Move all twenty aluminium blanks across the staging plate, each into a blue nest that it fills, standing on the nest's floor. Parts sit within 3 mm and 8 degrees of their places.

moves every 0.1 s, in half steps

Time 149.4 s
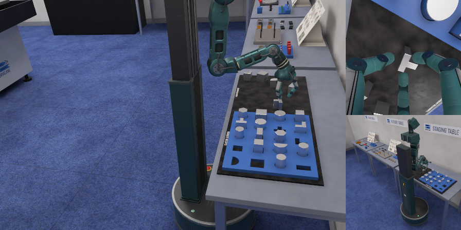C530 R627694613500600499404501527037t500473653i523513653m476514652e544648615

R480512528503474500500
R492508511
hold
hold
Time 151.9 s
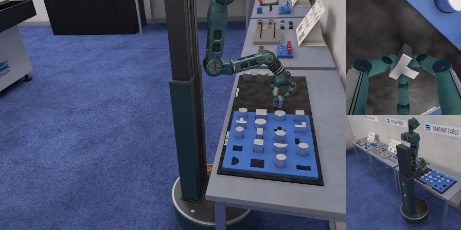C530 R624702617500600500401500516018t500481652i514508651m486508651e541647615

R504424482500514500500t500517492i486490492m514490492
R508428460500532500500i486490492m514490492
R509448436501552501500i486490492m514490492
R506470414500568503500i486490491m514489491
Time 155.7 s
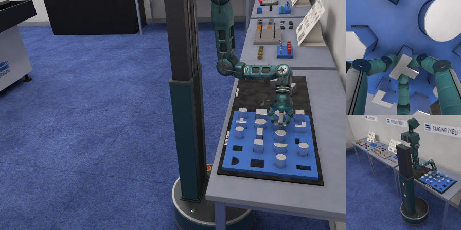C530 R610706563499600497527503596020t500479652i515508651m485509652e558648614

R499466499504500499500t500499500i501501500m499501500
R503448506504494499500t500499499i502501499m498501499
R509438520503486500500t500498499i503501499m497502499
R519452546501470501500t500493500i508504501m493504501
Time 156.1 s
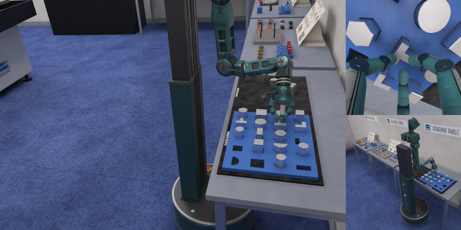C530 R612695566500600499520501598025t500477652i517510651m482510651e558648614

R530478572501452501500m493504501
R543496593501436501500i506504501
R558500607501426499500m497502501
R562502614501424499500
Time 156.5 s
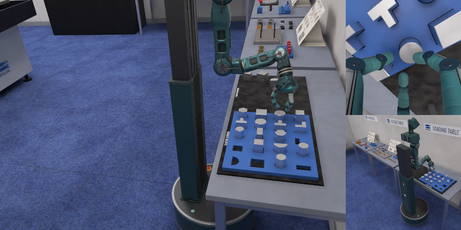C530 R622694587500600499472501596039t500472652i524514652m476514652e553649616

R566502615501426499500
R566502613503430500500
R566500615503434500500i501500501
R562500617503438500500
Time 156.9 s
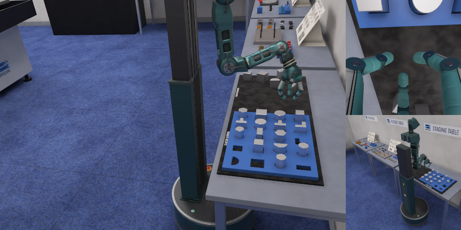C530 R635694611499600499428500570040t500472652i525514652m476514652e558648616

R561500618503442500500
R556502620504446499500
R552500621503448497500
R545500617501454499500
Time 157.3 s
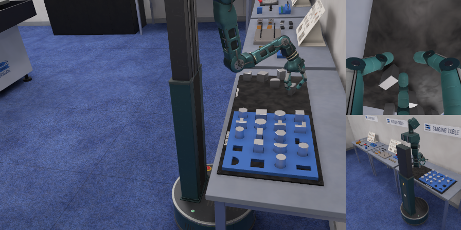C530 R647694637500600499407500536040t500472652i525514653m476514652e568647620

R536500606503460500500
R528504580503470500500
R516508552503482500500
R507508527501492499500
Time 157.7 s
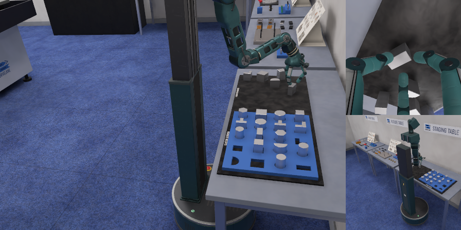C530 R651695652499600499402500518040t500472652i525514653m476514652e575645626

hold
hold
R501502499
R500512500
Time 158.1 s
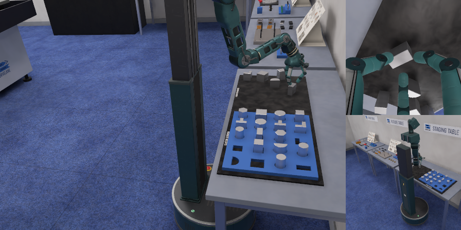C530 R652696653500600500402500517040t500472652i525514653m476514652e575645627

R500524500
R500534500
R500538500
R500532500
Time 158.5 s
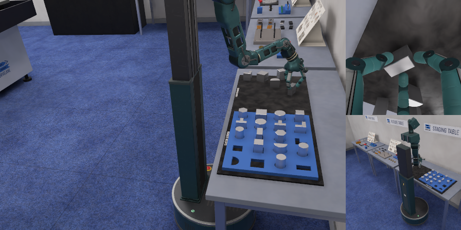C530 R652703653500600500402500518040t500472652i525514653m476514652e575645626

R500522500
R500510500
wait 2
Rt500502500i497498500m502499500
Rt500508500i492495500m507496500
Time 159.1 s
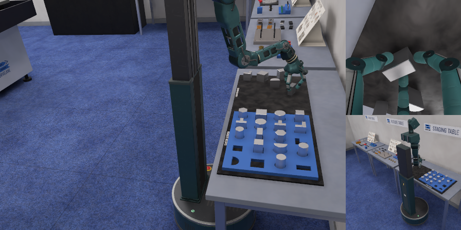C530 R652705653500600500402500517040t500472652i525514653m476514652e575645626

Rt500502500i497498499m502499499
Rt500507498i491495496m509495497
Rt500503500i499499500m501500500
Ri501500501m499501501
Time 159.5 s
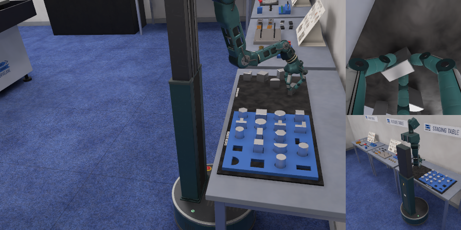C530 R652705653500600500402500517029t500478652i519511652m480512652e575645626

Rt500504499i495497498m505497498
Rt500509495i486492493m514492493
R500498500t500514492i480489488m521488488
R500478500i482490490
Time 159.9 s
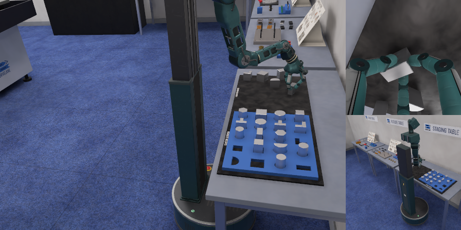C530 R652705653500600500402500517023t500479651i515508650m481511651e575645626

R500454497i486492492m519489490
R500432486501502499500i489494495
R495422468501506501500t500513494
R488436438501512501500m518489489
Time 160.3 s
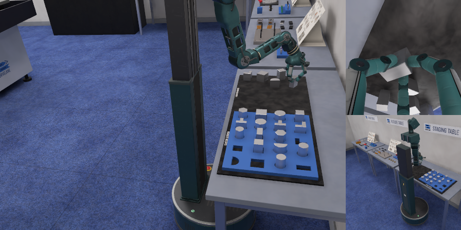C530 R651690648500600501402500521023t500479651i514508650m481511651e575646625

R482458410500516500500
R476482384499522501500i489494494m518488489
R472494372499526501500i490495495m518488490
R468500367499530501500i493497496m518488489
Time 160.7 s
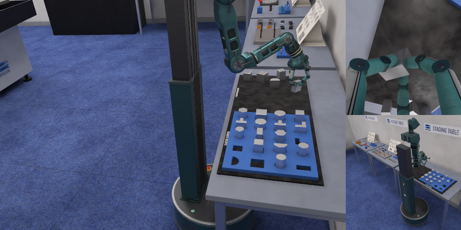C530 R646687623500600501407500537020t500479651i511507649m482511651e568647619

R468498367499532499500t500514493i494497497m518487489
R469498366499534499500i494497497m518487489
R469500366499534501500i495497497m517486489
R470500367499534501500m517486489
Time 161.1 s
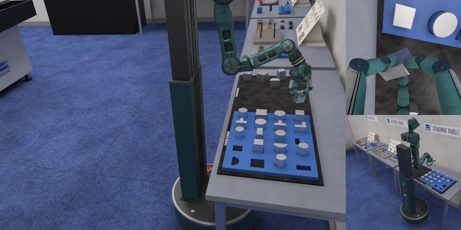C530 R639687594500600501419499559020t500479651i511507649m482511651e563648615

R473500364497534500500i495498498m517486489
R476500364497534500500m517485489
R477500363497534500500t499514493i495498498m517485489
R477498363497532500500m517484489
